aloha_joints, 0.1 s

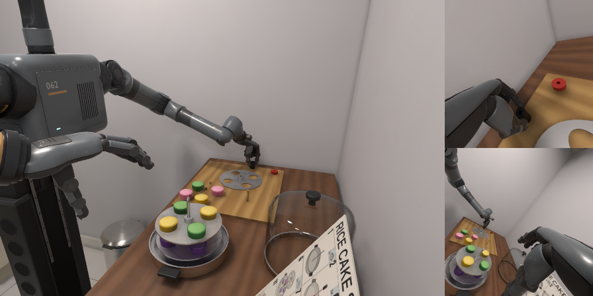R joints -8 46 35 130 109 -80 -34, 435 -290 332, 25 44 -86, 44 75 50, 96, tips 17 -13 122, 29 106 123, 6 107 125, -18 107 121. L joints 13 62 -31 86 24 -62 92, 578 525 41, 10 -6 -99, -51 -86 0, 9, tips 17 -28 124, 25 -64 125, 6 -44 75, -13 -40 66. Torso joints 762. Base. Camera 705 -627 544, -22 91 -35, 97 24 1
[0.234, 1.080, -0.545, 1.497, 0.423, -1.079, 1.601, 0.10, 0.017, -0.028, 0.124, 0.025, -0.064, 0.125, 0.006, -0.044, 0.075, -0.013, -0.040, 0.066, -0.131, 0.804, 0.617, 2.272, 1.906, -1.394, -0.597, 1.00, 0.017, -0.013, 0.122, 0.029, 0.106, 0.123, 0.006, 0.107, 0.125, -0.018, 0.107, 0.121, 0.762, 0.000, 0.000, 0.000]

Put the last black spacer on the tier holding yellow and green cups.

[0.235, 1.079, -0.545, 1.497, 0.423, -1.078, 1.601, 0.00, 0.017, -0.033, 0.122, 0.025, -0.059, 0.124, 0.006, -0.044, 0.073, -0.013, -0.040, 0.065, -0.131, 0.804, 0.617, 2.272, 1.906, -1.394, -0.597, 1.00, 0.017, -0.013, 0.122, 0.029, 0.106, 0.124, 0.006, 0.107, 0.125, -0.018, 0.107, 0.121, 0.762, 0.000, 0.000, 0.000]
